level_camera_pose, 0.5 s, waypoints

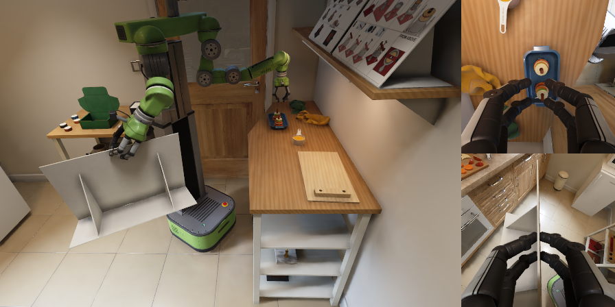R -394 426 676, -67 72 -16, -42 -20 88, 0, tips 18 -5 145, 18 8 146, -18 8 146, -18 -5 146. L 298 606 1540, 3 100 -1, -99 3 11, 20, tips 19 18 147, 18 -19 147, -18 -18 147, -18 18 147. Base. Camera 1662, -3 55 83, 100 5 0
R402606419433572484458480588000t500500500i500500500m500500500r500500500 L574651635503600499401503511020t500500500i500500500m500500500r500500500 B500500500

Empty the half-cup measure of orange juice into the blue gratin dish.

Rt500514492i500478488m500477487r500519490 L576651630503600499401503511021t500499500m500501500 B488510504
